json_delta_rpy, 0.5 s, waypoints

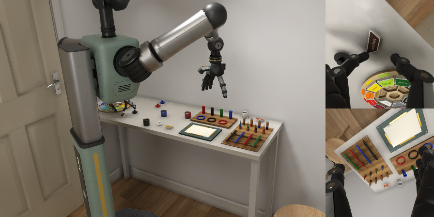R 522 -155 274, 0 0 -100, 0 100 0, 126, tips 0 -75 145, 23 74 147, 0 74 147, -23 74 147. L 214 449 48, 4 -1 -100, -88 48 -4, 38, tips 0 29 145, 23 -102 129, 0 -27 146, -23 -98 133. Base. Camera -398 -1347 797, 43 82 -38, 88 -48 -6

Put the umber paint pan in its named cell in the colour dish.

{"right": {"position": {"x": -0.3, "y": 0.1, "z": 0.1}, "index": {"index_x": 0.0, "index_y": -0.1, "index_z": 0.0}, "middle": {"middle_x": 0.0, "middle_y": -0.1, "middle_z": 0.0}, "ring": {"ring_x": 0.0, "ring_y": -0.1, "ring_z": 0.0}}, "left": {"position": {"x": 6.4, "y": -17.2, "z": -4.3}, "rotation": {"roll": -0.4, "pitch": -0.1, "yaw": -8.2}, "grip": 0.31, "thumb": {"thumb_x": 0.0, "thumb_y": -0.1, "thumb_z": 0.1}, "index": {"index_x": 0.0, "index_y": -0.3, "index_z": -0.3}, "middle": {"middle_x": 0.0, "middle_y": -0.4, "middle_z": 0.1}, "ring": {"ring_x": 0.0, "ring_y": -1.2, "ring_z": -1.4}}}
